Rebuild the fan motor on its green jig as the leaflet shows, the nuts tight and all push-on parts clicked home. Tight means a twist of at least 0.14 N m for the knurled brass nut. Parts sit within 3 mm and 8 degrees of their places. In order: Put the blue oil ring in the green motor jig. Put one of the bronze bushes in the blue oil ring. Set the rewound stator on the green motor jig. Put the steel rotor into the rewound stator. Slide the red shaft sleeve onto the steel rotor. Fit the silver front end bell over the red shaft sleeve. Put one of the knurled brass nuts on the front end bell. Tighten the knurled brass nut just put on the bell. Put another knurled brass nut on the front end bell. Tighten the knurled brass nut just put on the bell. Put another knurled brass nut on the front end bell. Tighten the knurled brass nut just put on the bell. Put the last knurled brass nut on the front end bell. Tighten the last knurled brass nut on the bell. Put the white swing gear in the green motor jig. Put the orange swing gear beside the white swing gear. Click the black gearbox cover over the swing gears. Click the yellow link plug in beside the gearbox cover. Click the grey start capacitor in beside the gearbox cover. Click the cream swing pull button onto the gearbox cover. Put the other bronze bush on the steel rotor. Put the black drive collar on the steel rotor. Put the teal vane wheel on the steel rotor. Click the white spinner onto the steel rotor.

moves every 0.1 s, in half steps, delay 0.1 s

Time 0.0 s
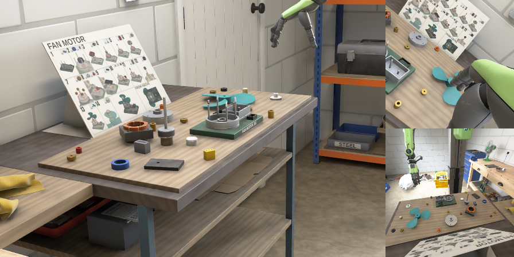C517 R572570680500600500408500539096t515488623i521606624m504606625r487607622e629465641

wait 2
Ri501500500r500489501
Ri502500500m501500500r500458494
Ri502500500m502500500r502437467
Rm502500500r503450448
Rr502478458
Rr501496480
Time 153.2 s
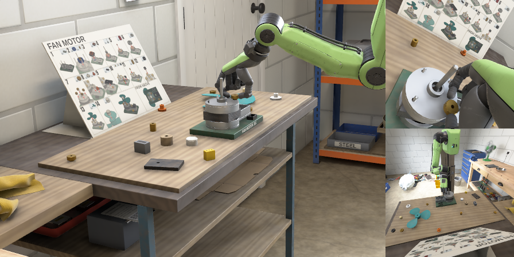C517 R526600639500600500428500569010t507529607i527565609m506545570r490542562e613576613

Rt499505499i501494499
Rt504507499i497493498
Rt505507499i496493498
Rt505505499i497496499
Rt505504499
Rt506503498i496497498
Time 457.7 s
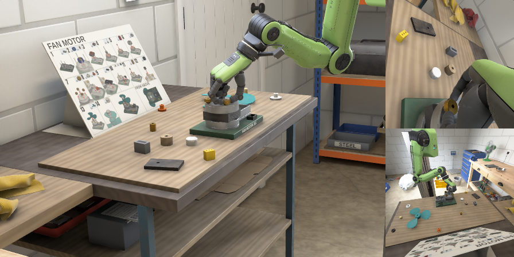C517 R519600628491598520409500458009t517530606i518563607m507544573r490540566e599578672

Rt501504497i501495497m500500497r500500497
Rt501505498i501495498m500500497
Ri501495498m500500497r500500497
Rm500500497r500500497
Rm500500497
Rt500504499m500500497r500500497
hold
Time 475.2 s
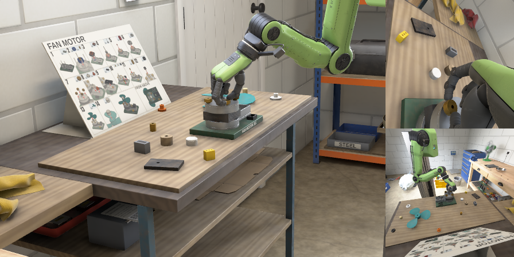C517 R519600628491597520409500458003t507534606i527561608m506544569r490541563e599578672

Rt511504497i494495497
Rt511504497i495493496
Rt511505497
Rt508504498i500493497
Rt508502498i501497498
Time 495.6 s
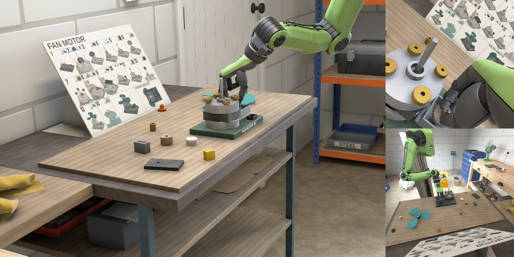C517 R526606653500600500406500535005t515535624i524553626m506556625r490543556e604567695

R500508498
R500508500500498500500t501509497i499495498m500495498
R500504500500498500500t500503499i500498499m500498499
Rt500499500i500501500m500501500
Rt500498500i500502500m500502500
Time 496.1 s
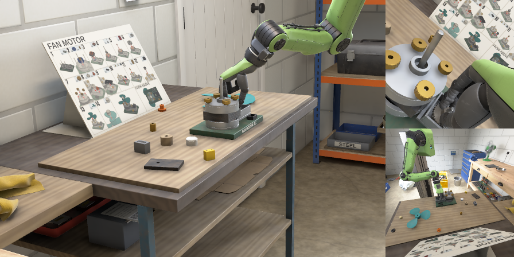C517 R526608653500600500406500533007t515533624i524554626m506556625r490543556e604567695

Rt500497500i500503500m500503500
Rt500497500i500504500m500504500
Ri499503500m500503500
Rt500501500i499506500m500502500r500499504
Rm500501500r500499505
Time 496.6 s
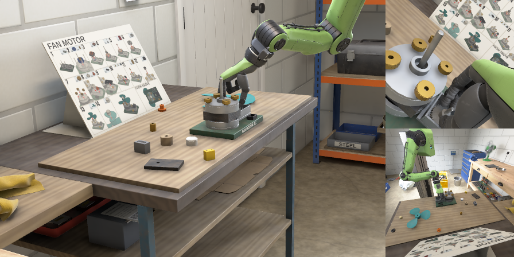C517 R526607653500600500406500533014t515530624i523558626m506561625r490543556e604567695

Ri500503500r500499505
Ri501501500r500499505
Rr500499504
Rr500499503
R500496500500502500500r500499502
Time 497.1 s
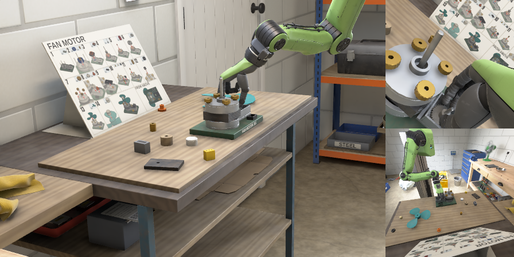C517 R526607653500600500406500533015t515532624i524562626m506561625r490541564e604567695

R500470498502508500500
R500440498502514502500r500500501
R500414498504520503500
R498404502504524503500t500496500i500504500m500505500
R486414514506530503500t500494500i500506500m500507500
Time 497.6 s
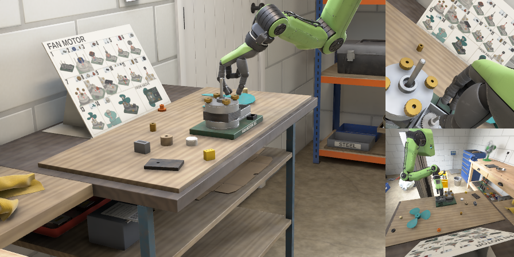C517 R526591653498600502411498546017t515531624i524563626m506563625r490540566e596566693

R469438528506534501500
R455474542504536501500
R446504550504536501500
R438522559504536501500
R431526564502536502500
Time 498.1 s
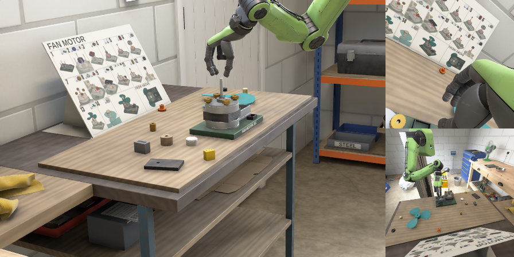C517 R514586664499600506430495572027t515526624i524568626m506568625r490540566e584562691

R427530570502536502500
R424532573502534502500
R422532575500530502500
R422532575498526502500
R422532575498522500500
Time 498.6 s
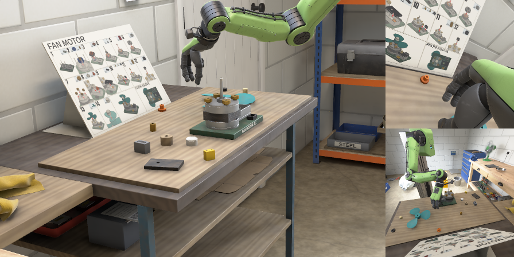C517 R496593681500600506452495588027t515526624i524568626m506568625r490540566e575559689

R426530574496518501500
R433528567496510501500
R445524556496504501500
R457518544495500503500
R467512531497498504500
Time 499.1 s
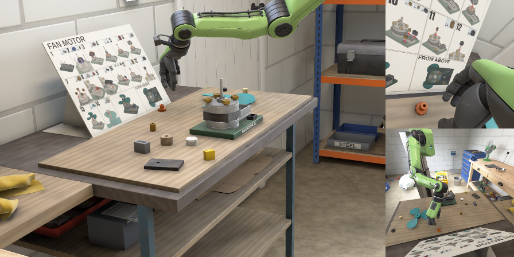C517 R478601697502600502463499593027t515526624i524568626m506568625r490540566e562552683

R483506518
R495502505
hold
hold
R491520495500486500500
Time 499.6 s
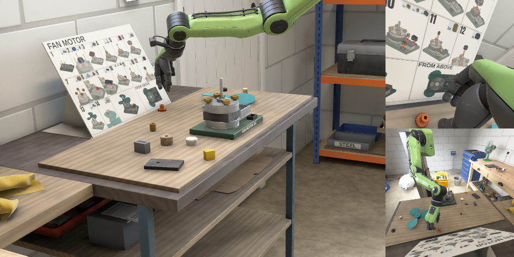C517 R475602700500600501462500593027t515526624i524568626m506568625r490540566e559549682

R484542487500474500500
R484552485500472500500
R489550490500476500500
R495540495500482500500
R498528498500490502500
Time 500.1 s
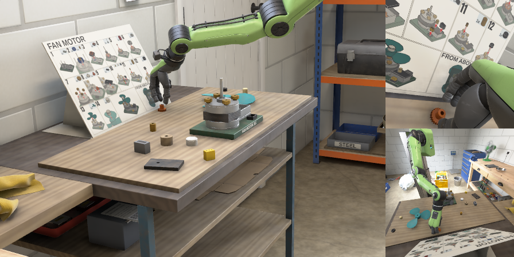C517 R472614698501600500443500582027t515526624i524568626m506568625r490540566e559551678

R500514498
hold
R500500500500500500500
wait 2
Rt500504500i500495500m500496500
Rt500505500i500494500m500495500
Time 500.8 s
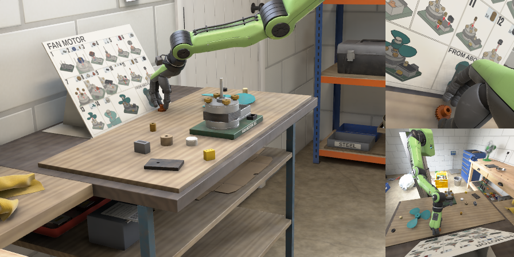C517 R472616698500600500442500581026t515526624i524567626m506568625r490540566e560551678

Ri500494500m500495500
Rt500504500i500493499m500495500
Rt500503500i500494499m500495500
Rt500503500i500494500m500495500
Rt500504500i500496500m500495500
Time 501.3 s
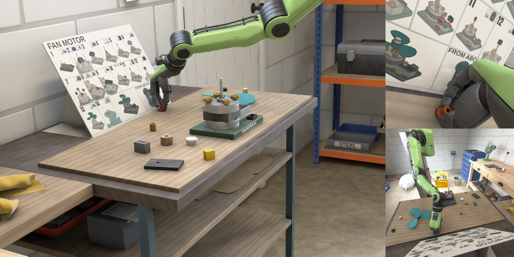C517 R472616698500600500442500581010t515533624i524557625m506559625r490540566e560551678

Rt500504500i500495500m500495500
Rt500499500i499500500m500495500
Rt501504499i499498499m500498499
Rt501510497i498495498m499497498r500500498
Rt501512496r500500497
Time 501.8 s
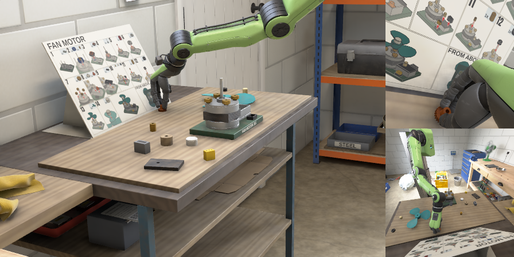C517 R472616698500600500442500581007t515534624i524555625m506556626r490540566e560551678

Rm500497498r500500497
Rt501510497i499494498m500495498r500500497
Ri499493498r500500497
Rr500500497
Rt501511497r500500497
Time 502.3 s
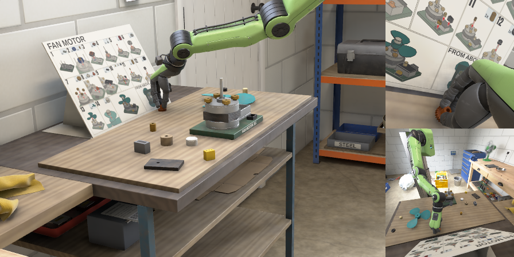C517 R472616698500600500442500581005t515535624i524555626m506556625r490540560e560551678

R500494500r500501497
R502472498502506500500m500495497
R507446493502514500500i498493497r500501498
R529440480504516499500t501512496r500501498
R552450465506514499500t501513496
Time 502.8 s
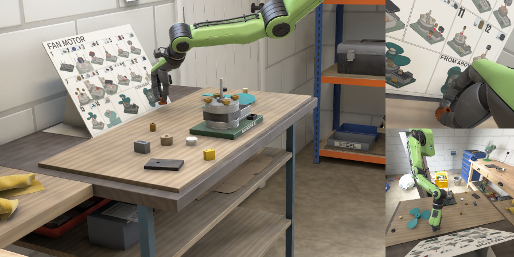C517 R473608697500600501447499585005t514535624i524554626m506556625r490541557e560551680

R572464452506508501500t502514495i498493497m500494497r500501499
R583472446506504501500r500501500
R590478441504496499500
R590480439504490499500
R593480437502486500500
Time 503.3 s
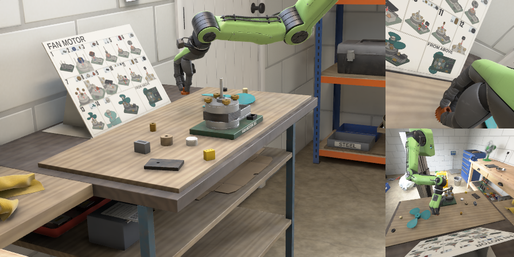C517 R496599683499600507449493586005t514536624i524555625m507556625r490543556e577559690

R593480437500482500500
R593484437498476498500
R593488437497472495500
R588492439495468495500
R582498444495466495500
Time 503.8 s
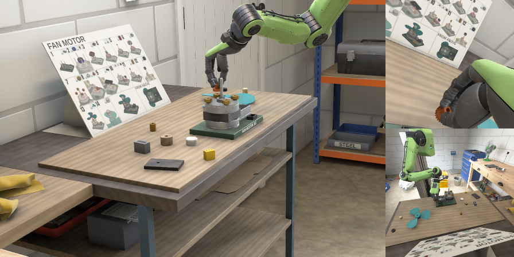C517 R520594667498600505431495572005t514536624i524555625m507556625r490543556e592562697

R566518455495466495500
R546536467495468495500
R525546480494474497500
R509542491496484497500
R503528496498492498500
